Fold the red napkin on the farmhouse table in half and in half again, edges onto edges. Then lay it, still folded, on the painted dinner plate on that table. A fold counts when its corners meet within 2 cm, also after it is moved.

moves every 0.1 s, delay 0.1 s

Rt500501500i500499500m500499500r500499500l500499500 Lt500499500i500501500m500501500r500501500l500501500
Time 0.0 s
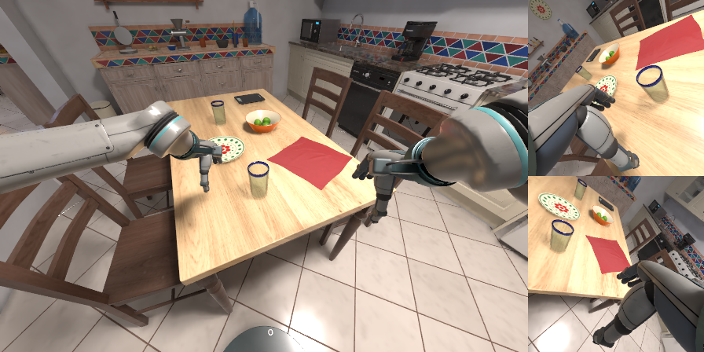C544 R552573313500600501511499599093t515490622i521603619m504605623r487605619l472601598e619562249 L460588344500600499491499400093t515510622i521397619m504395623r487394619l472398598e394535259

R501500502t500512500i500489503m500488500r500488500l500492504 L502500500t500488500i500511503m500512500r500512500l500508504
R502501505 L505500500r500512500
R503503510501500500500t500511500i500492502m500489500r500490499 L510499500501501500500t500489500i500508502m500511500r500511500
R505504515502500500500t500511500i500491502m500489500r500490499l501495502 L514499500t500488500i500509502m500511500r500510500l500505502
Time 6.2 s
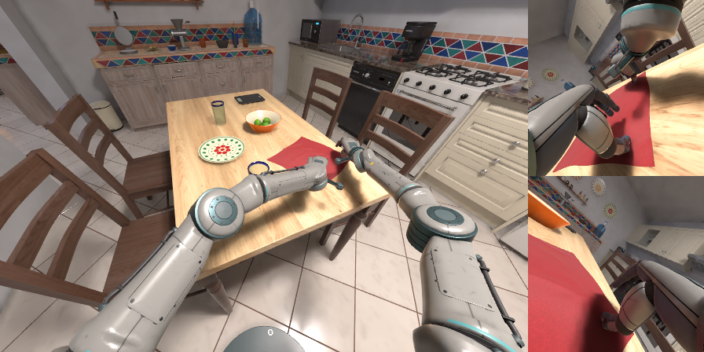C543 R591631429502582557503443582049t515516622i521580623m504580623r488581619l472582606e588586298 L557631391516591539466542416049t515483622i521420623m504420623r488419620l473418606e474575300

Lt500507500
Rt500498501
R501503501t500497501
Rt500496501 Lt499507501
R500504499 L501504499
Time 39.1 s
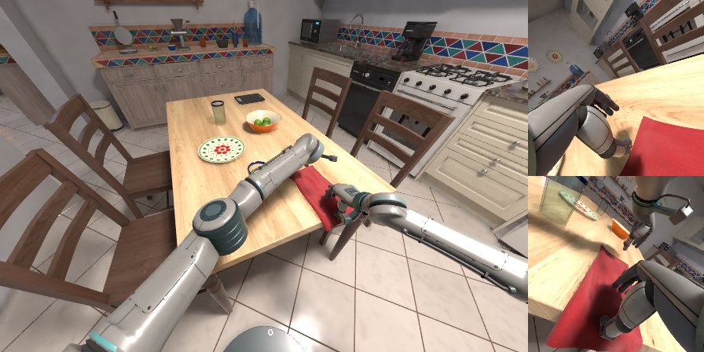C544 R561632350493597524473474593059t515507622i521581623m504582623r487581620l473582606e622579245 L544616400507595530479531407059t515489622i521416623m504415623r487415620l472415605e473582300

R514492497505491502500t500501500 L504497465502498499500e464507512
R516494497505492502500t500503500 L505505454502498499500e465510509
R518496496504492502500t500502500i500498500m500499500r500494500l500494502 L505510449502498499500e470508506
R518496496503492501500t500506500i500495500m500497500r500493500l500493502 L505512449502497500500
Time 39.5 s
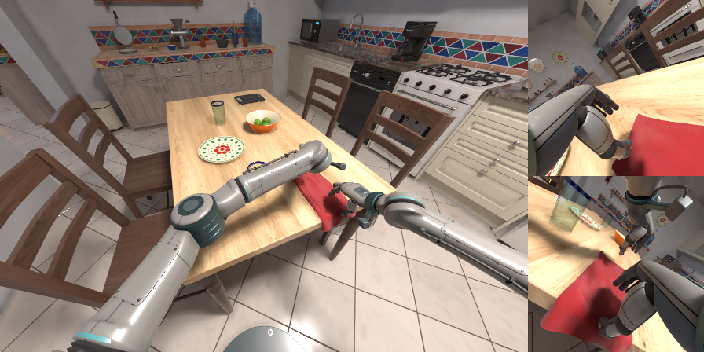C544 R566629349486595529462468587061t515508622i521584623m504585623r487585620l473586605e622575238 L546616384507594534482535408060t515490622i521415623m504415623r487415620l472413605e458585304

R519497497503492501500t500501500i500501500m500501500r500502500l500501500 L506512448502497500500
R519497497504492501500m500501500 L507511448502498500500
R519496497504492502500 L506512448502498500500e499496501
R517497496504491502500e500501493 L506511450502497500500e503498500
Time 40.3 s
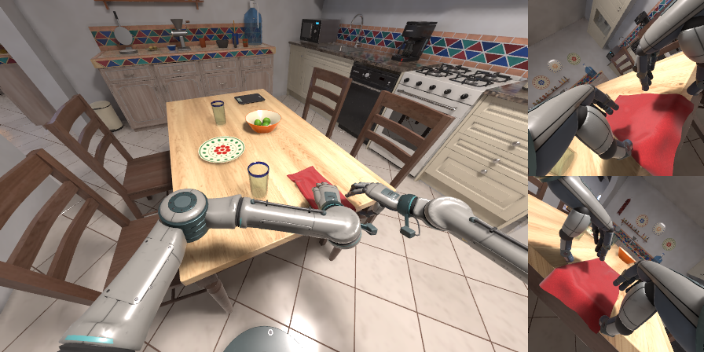C544 R580627345475591533445459573060t515510622i521585623m504585623r487586620l473586605e622575231 L551625343505591542489542410060t515490622i521415623m504415623r487415620l472413605e458581304

R497506491 L518511477e523504494
R496505493 L513508485
R498503496 L507504492
hold
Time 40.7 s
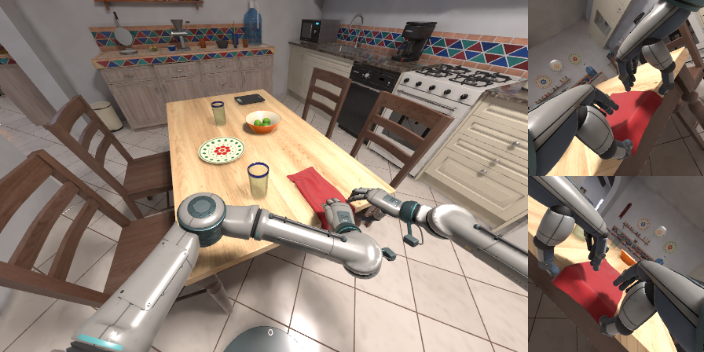C544 R579630341474591533444458571060t515510622i521585623m504585623r487586620l473586605e622575228 L558630332505591542490542410060t515490622i521415623m504415623r487415620l472413605e467583302

L500500500
hold
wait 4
L500499500
hold
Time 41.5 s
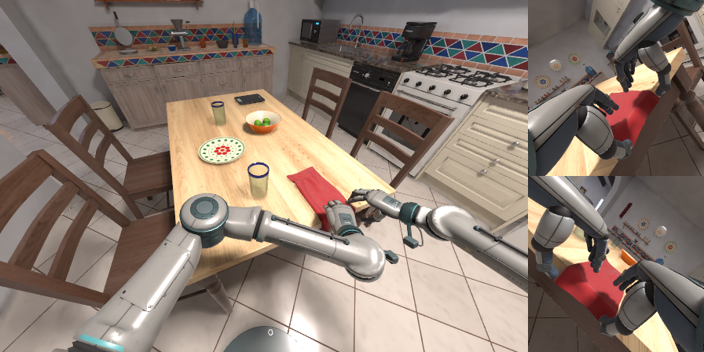C544 R579630341474591533444458571060t515510622i521585623m504585623r487586620l473586605e622575228 L558630331505591542490542410060t515490622i521415623m504415623r487415620l472413605e467583302

hold
hold
R498507499503500503500t500495500i500505500m500505500r500505500l500505498 L501507500504500500500t500505500i500495500m500495500r500495500l500496499
R497514498507500505500 L502513500509500499500
R498518497510500508500 L503518500513500498500
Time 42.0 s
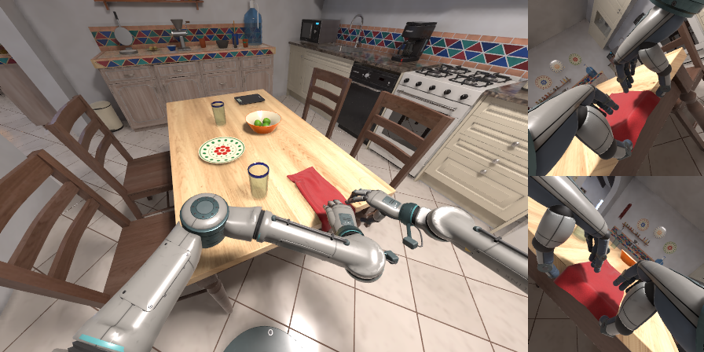C544 R578632341471589536445454570065t515508622i521588623m504587623r487588620l473589604e622577228 L559632332505589546490546412065t515492622i521412623m504413623r487412620l472411604e469583301

R498520497512500510500m500502500 L503521500515500498500
R499520499513500510500 L501520499517500498500e515507493
R501518501513500510500 L498516499517500498500e512510494
R500514504511500508500 L496512503513500499500e506511496
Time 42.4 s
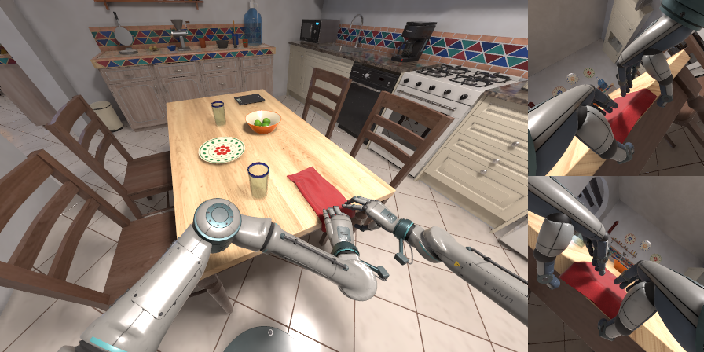C544 R577639341459576551453435560070t515505622i521590623m504590623r487591620l472591604e621587226 L559639332508575565491566425070t515495622i521410623m504410623r487410620l472410604e474586299

R498509508508500506500 L495509508509500499500e501511498
R495506513504500503500 L493505513505500499500e494512501
R493503517 L492502517e485513504
R493501516 L492500516e486510504
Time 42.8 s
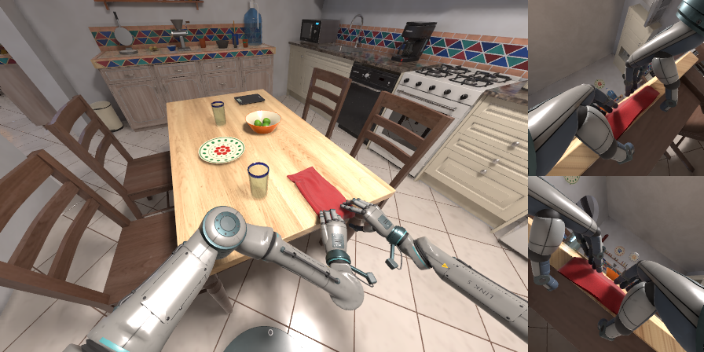C544 R575643345454567558459426552070t515505622i521590623m504590623r487591620l472591604e621590234 L557642337509567574492574434070t515495622i521410623m504410623r487410620l472410604e472591299

R495499511t500501500i500499500r500497500l500498501 L494500512t500498500i500501500r500502500l500502501e490504503
R498497505t500505500i500497500m500498500 L498497505t500493500i500503501m500501500e497501501
R501495500t500504500i500495500m500495500r500497500l500496501 L500496499t500495500i500505501m500504500r500504500l500504501
R503495495t500504500m500495500r500497500l500497501 L501494494i500504500m500505500r500504500
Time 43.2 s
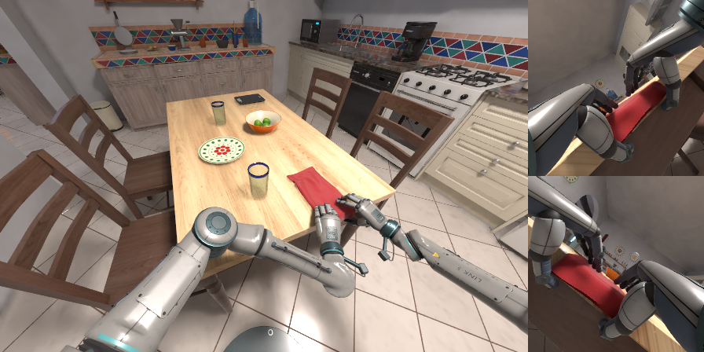C544 R574642349454567558458426553066t515507622i521588623m504589623r487588620l472589604e622588237 L555642340509567574492574433065t515491622i521412623m504411623r487411620l473411604e469592300

R503495492m500499500r500495500l500495501 L502494491t500501500i499500500m500500499r500505500l500503501
R503494492t500509500i500494501m500499500r500493500l500495502 L503493490t500496499i500501500m500500499l500502501
R503494493m500498500l500495501 L503493492t500498500m500505500r500505500l500504501
R503493495t500502500i500495500m500495500l500501500 L502492495t500497500m500505501r500504500
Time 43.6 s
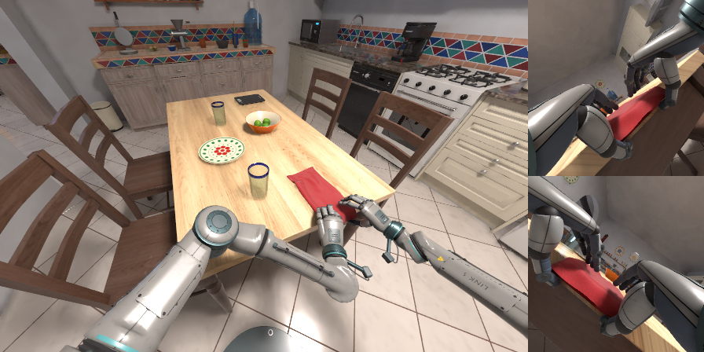C544 R575640346454567558458426553055t515513622i521582623m504586623r487582620l472583606e621590231 L556639337509567574492574433060t515488622i521415623m504413622r487417620l473415606e471590300

R502490498t500499500i500497499m500495500r500496500l500498500 L501491496t500498500i500507500m500505501r500505500l500503501
R501490500499500499500t500499500i500497499m500495500l500499500 L500490498499500500500t500497500i500508500m500505500r500504500l500501500
R500490501498500498500t500502500i500496500m500495500r500495500l500493502 L499491499497500501500t500492500i500508500m500506500r500505500l500505501
R499491501497500498500t500503500i500496500m500495500r500496500 L499492500496500501500t500496500i500506500m500506500r500504500l500503501
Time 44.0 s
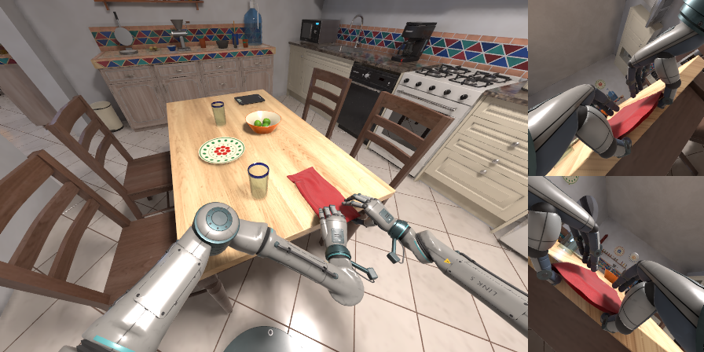C544 R576636345455568557458427554049t515515622i521577623m504580623r487578620l472581606e621589229 L556635335509568573492573432049t515485622i521422623m504420623r487422620l473418606e470587301

R499493500497500498500t500509500i500496500m500495500r500494500l500493501 L499492500497500500500t500493500i500506500m500506500r500505500l500504501
R500497500497500498500t500503500i500496500m500495500 L500496499497500500500t500494500m500506500r500504500l500503501
R501501499497500498500t500508500i500496500m500495500r500495500l500495500 L500500499496500501500t500499499i500507499m500502499r500508500l500510501
R501502499497500498500t500504500i500496500m500495500 L500503499496500501500t500497500i500504500m500505500r500504500l500504500
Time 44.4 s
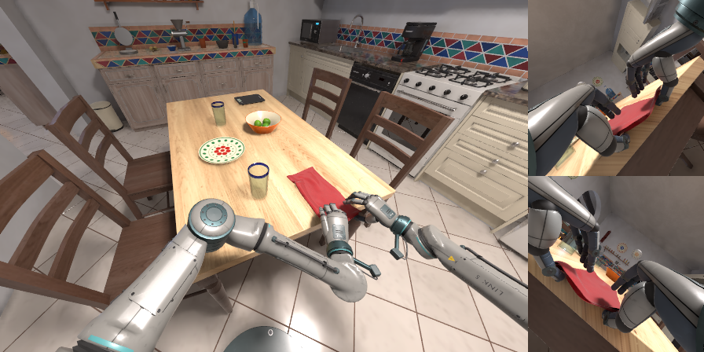C544 R576634345457572554455431557037t515521622i521572623m504574623r487572620l472574608e621587229 L556633335509572569491569429035t515478622i521429623m504428623r488428620l473424607e469586301

R501502499497500498500t500505500i500496500m500495500r500495500l500495500 L500503499497500500500t500496500i500505500m500505500r500505500l500504500
R500502499498500497500t500505500i500496500m500495500 L500502499497500500500l500503500
R500503499498500498500t500505500i500496500m500495500r500495500l500494500 L499502499496500501500t500495500i500505500m500505500r500505500l500506500
R501502498498500499500t499505500i500496500m500495500 L499502498t499495500m500505500l500506500
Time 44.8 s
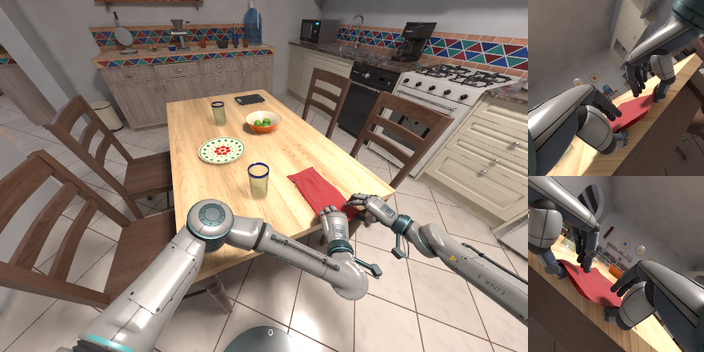C544 R576635345460576552453435559025t516527622i521567623m504567623r487566620l472568608e621586229 L556634334508576565491565425026t516474622i521434623m504433623r488434620l473430608e468587301

R502502498t499505500i500496500m500495500r500495500l500495500 L500502498t499495500i500505499m500505500r500505500l500505500
R502502498t500505500i500495500m500495500 L500502497t500495500m500505500l500504500
R502503498t500505500i500495499m500495500r500494500l500496500 L500503497t500495500i500504499m500505500r500505500l500504500
R502502498t500505500i500496499m500495500 L500502498t500495500i500501500m500504500l500505500
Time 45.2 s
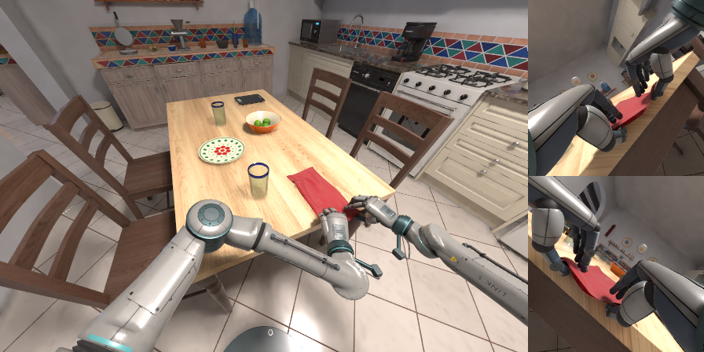C544 R577636344460577550453436560014t515533622i521562623m504561623r487561620l472563608e621586228 L556635333508577564491564424014t515468622i521440622m504439623r488439620l473437608e468587301

Rt500505500i500496499m500495500r500494500l501497500 L500502498t500495500m500506500r500506500l500505500
R501502499t500505500i500499500m500495500r500494500l501497500 L500502498t500495500m500505500r500506500l500505500e499503500
R501502499t500505500i500501501m500495500r500494500l500497500 Lt500495500i500503500m500506500r500506500l500506499e499504500
Rt500505500m500495500r500494500l500497500 Lt500495500i500504499m500506500r500506500l500505499
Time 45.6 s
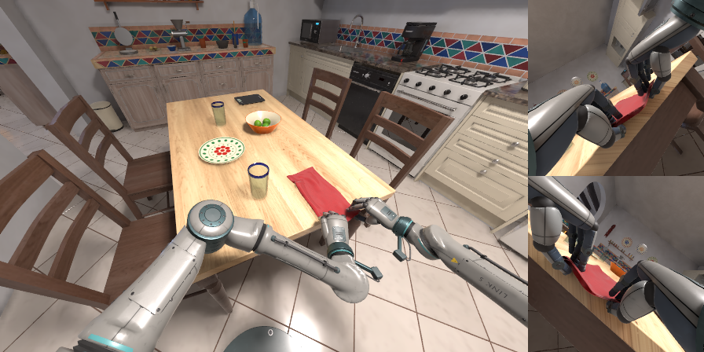C544 R578637343460577550453436560003t515538622i521558622m504555623r487554620l473559608e621586228 L556636333508577564490564424005t515463622i521440622m504446623r487446620l473443608e468588301

Rt500505500i500497499m500495500r500495500l500496500 Lt500495500i500505499m500506500r500506500l500504499
R499497502499500499500t500505500i500495499m500495500l500496499 L498498502499500500500t500495500i500504499l500501500
R497494505498500498500t500506499i500497499m500495499l500495499 L497495506497500500500t500494499l500499500
R495491509497500497500t500507499i500502501l500496499 L496492511496500500500t500493499i500504499l500501500
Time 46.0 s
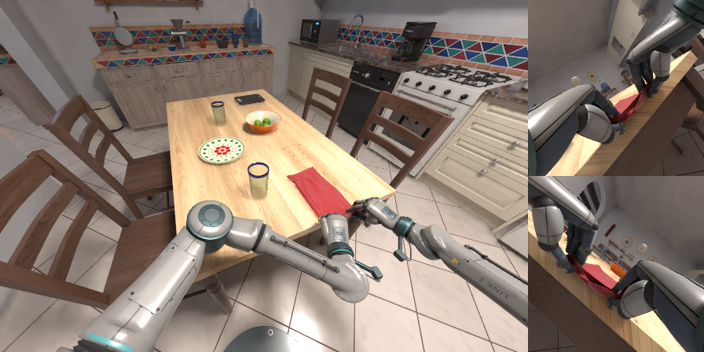C544 R577636344461578550452437561000t515541624i521556621m504552624r487548620l472554607e621585228 L555635333507577563490563423000t515459623i521445621m504450624r487452620l473447607e466588302

R494488512496500497500t500503498i500496499l500501500 L494489514495500500500t500493499i500504499l500503499
R494487513495500497500l500498500 L493488515494500501500t500497499i500504499
R494487513495500496500 L494488515494500501500i500505498m500504498
R496490510496500497500i500495499l500499500 L496490512495500500500
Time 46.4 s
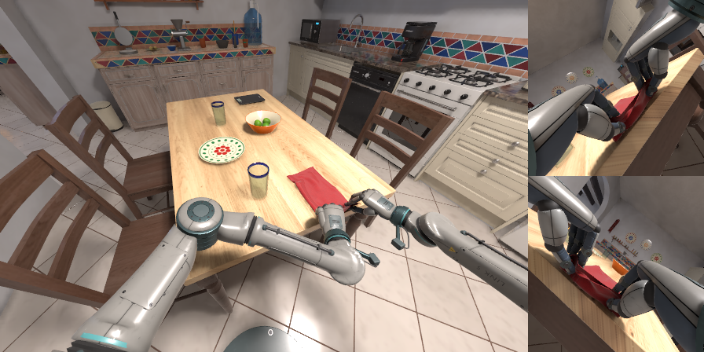C544 R575631349465582544449443565000t515540623i521554621m504551624r487548620l472552607e622581234 L553631339507582556490557418000t515459624i521446621m504449625r487453620l473450606e461587303

R497493507498500498500t500503499i500495499l500499500 L497493508496500500500
R499496503i500495498 L498497503t500495498i499497501
Rt500508497i499497499m500496498 Lt500490496i499499500m500504498
Rt500512495i499495498m501495497 L500500500t501486494i499502499m500505497
